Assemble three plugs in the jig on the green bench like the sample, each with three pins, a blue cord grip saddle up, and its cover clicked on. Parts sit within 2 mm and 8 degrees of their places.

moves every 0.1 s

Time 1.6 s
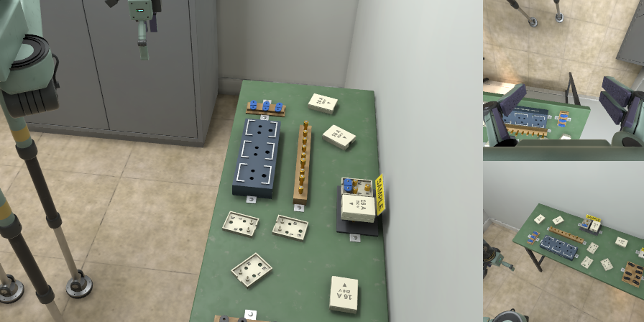C544 R437694557500600500497500600120e356657587

hold
B505500500
B516500500
B532500500
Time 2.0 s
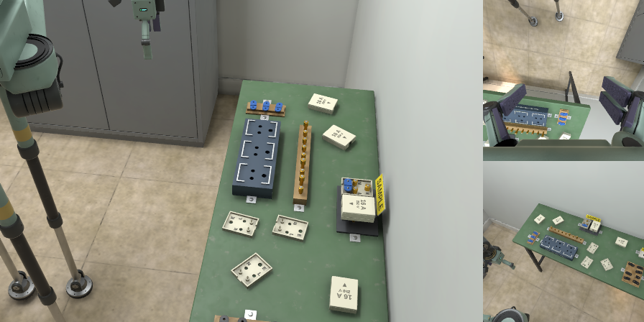C544 R441694557500600500497500600120e358657587

B545500501
B553500501
B557500501
B553500500
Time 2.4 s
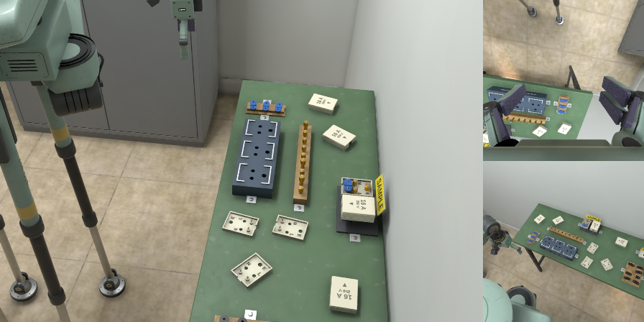C544 R465694558500600500497500600120e380657588

B545500500
B533500500
B518500500
hold
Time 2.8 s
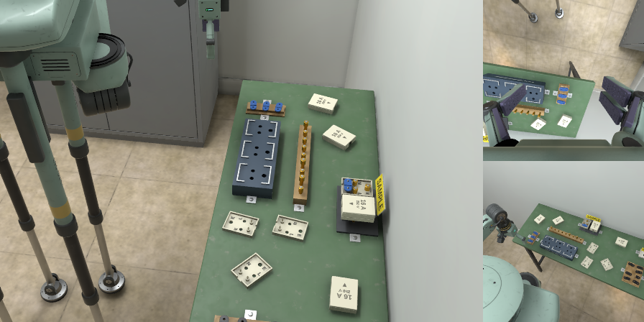C544 R478694558499600500497500600120e396657588

hold
hold
hold
hold
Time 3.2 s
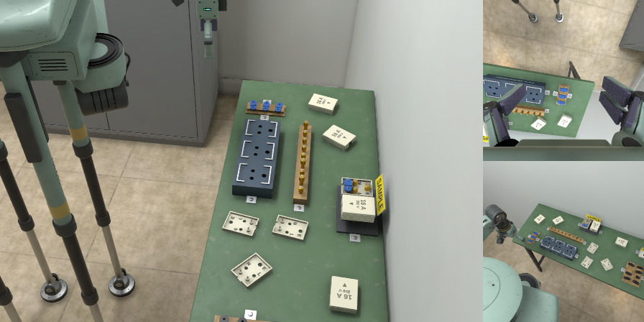C544 R477694558500600500497500600120e395657588

hold
R501500492500499500460
R504500481500497500460
R508500462500495500460e524494503
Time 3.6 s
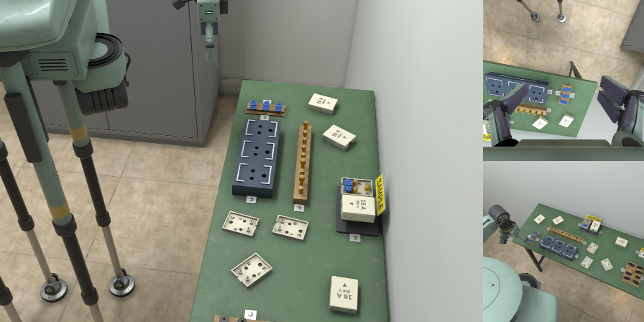C544 R478694553500600500493500600112e397656588

R511500446500493500460e542497506
R512500438500491500460e553496505
R512500436500491500464e560493500
R512500435499491500500e566494495
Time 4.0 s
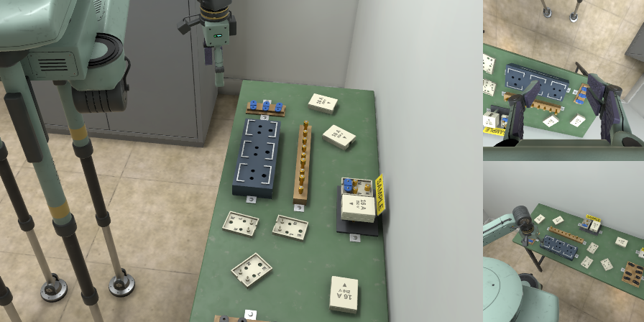C544 R483694526500600501481499598077e418653589

R513500434499491500500e571494488
R513500434499491500500e574496481
R513500435499491500500e576500474
R513500436499491500500e574502467
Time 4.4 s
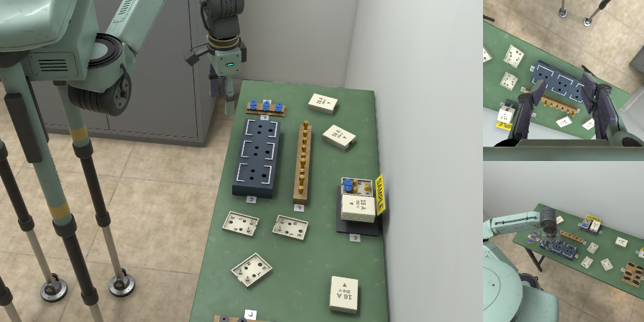C544 R488694497499600501468499595064e450651581

R513501434499491499500e571502458
R513507434499491499500e565504452
R513514433499490500500e560507448
R513527435499491500500e556517446
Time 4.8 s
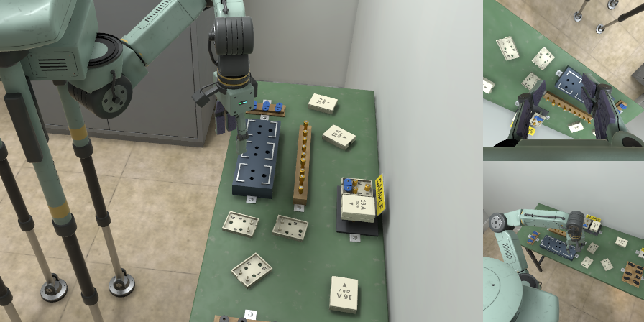C544 R493698469499600501455499589064e478652560

R513539434499491499500e549519444
R513546433499491499500e543524441
R513546435499491499500e537528440
R512547437499491499500
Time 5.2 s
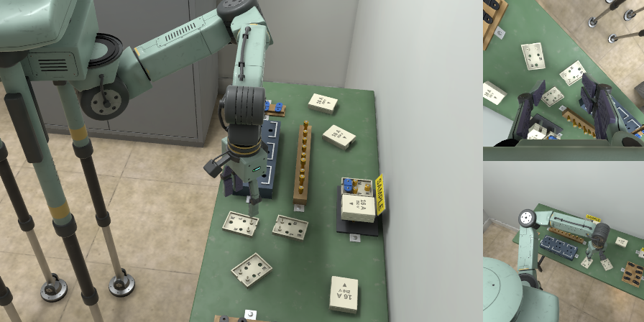C544 R498717441499600501443499582064e497662534

R512546440499491499500
R510540454499493499500
R507533467499496499500
R504522482499498499500
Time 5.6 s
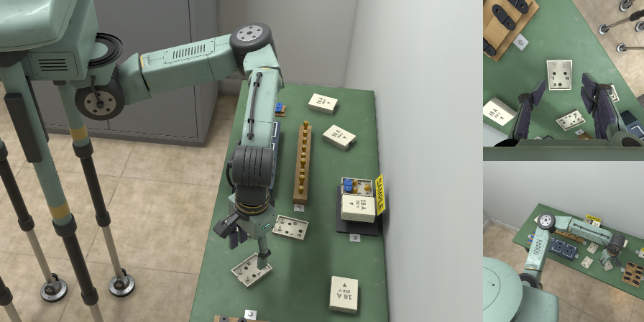C544 R501733423499600501436499577064e504670513

R502512493
R502505499
R501503501
hold
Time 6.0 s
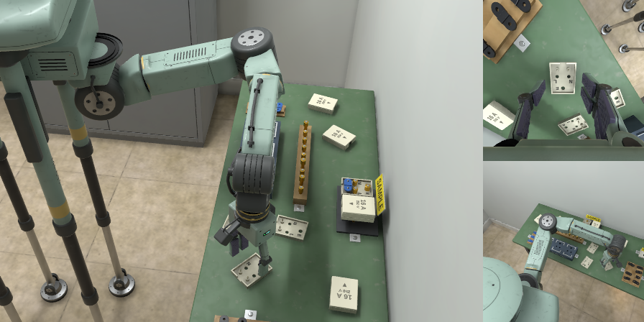C544 R502735422500600500436500577064e505672512

hold
hold
R501504500e500500500
R502510500500499500500e500501500
R502515499
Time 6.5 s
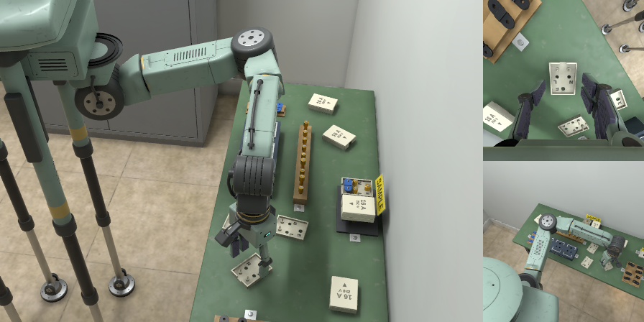C544 R502738422500600500435500576064e505672512

R501517499
R500514500
R500508500
hold
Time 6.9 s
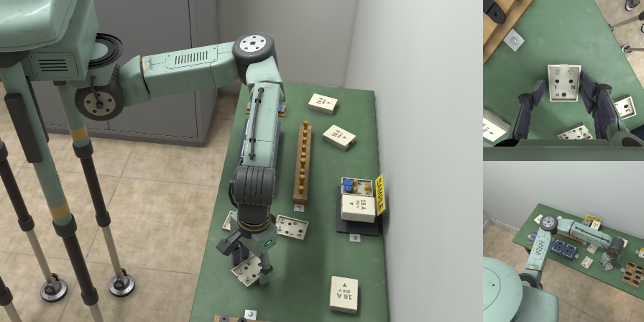C544 R502743422500600500435500576064e505675512

hold
R500500500500500500485
hold
hold
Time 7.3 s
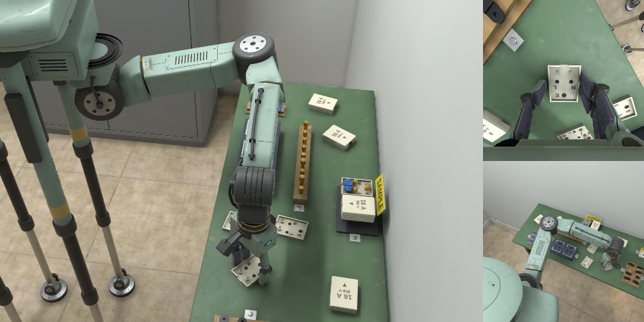C544 R502743422500600500435500576056e505675512

hold
hold
hold
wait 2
R500493503500501500500
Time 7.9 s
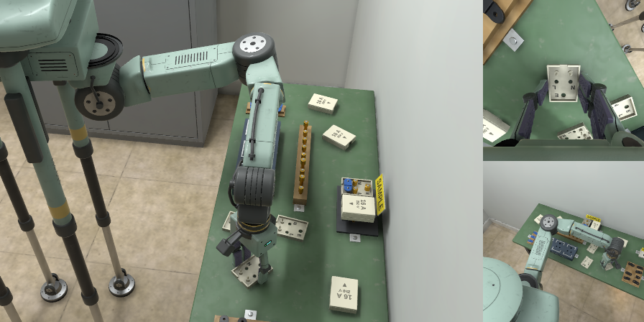C544 R502743422500600500435500576053e505675512

R500485509500503500500
R501474526500510500500
R502467543500517500500e490484545
R501475556500521500500e486489557
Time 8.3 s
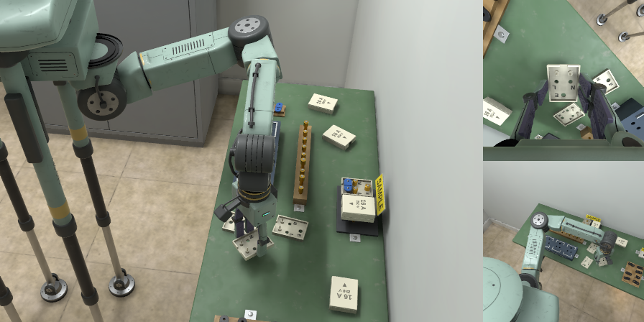C544 R503732435501600499450501587053e503671523

R501488561500523501500e483500561
R502497563501524501500
R502499564501524500500
R502500564501524500500
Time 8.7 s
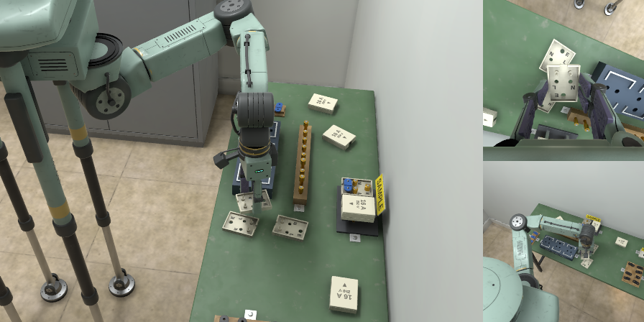C544 R504730463501600499483501599053e494673550

R502500561501523501500e468512552
R501501552501520501500e469510543
R501501543501516500500e473510533
R501500528501511500500e482506520
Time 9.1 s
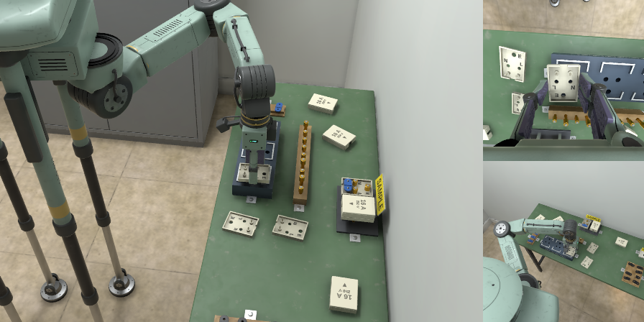C544 R505730484500600499510501599053e481679569

R500500513501505500500
R500502505501502500500
hold
hold
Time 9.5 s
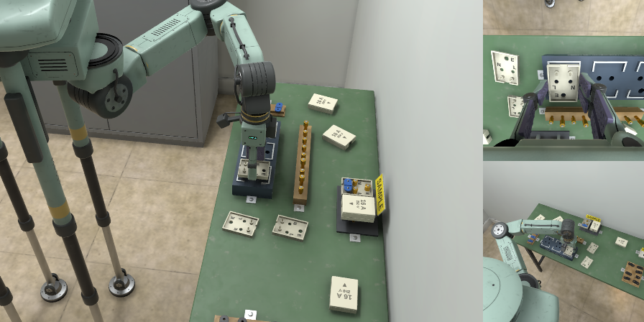C544 R505731486500600500514500599053e479679572

hold
R500502500506500504500
R500503501512500507500
R500505500510500506500
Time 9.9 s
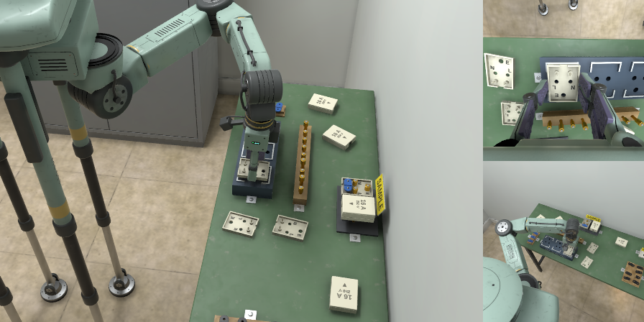C544 R505732486494599511514490598053e483677567

R501506500
R502504500501500500500
R502502499500501499500
R501502499499501495500
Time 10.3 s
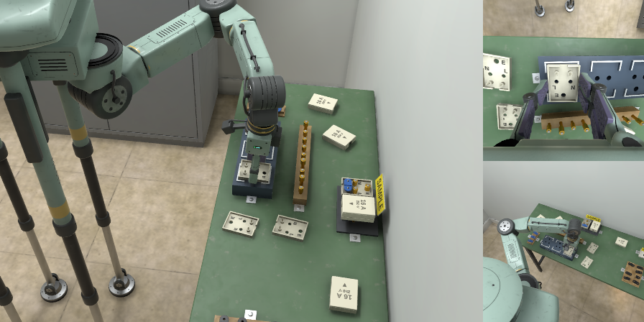C544 R505733486494599513515488598053e485676565

R499503499499500492500
R499502498499500494500
R499501498498500498500
R500502500493500501500
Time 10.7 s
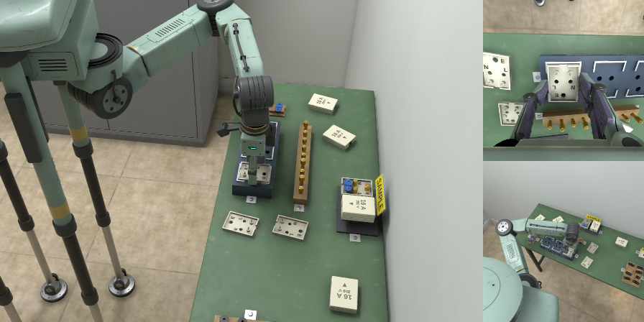C544 R505734485501600510514490599053e483677567

R500503501489500501500
R500502501492500501500e488511515
hold
hold
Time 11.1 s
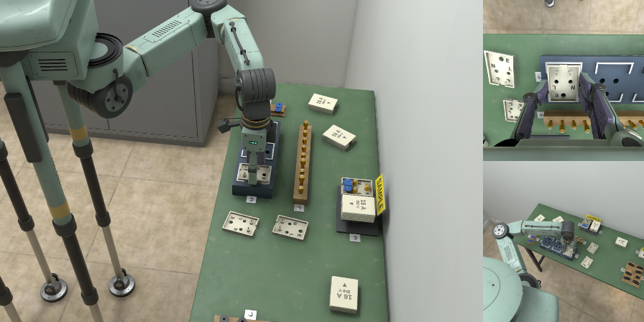C544 R505734486500600500514500599053e479681572

hold
hold
R499501501500500500510
R499501501499500500506
hold
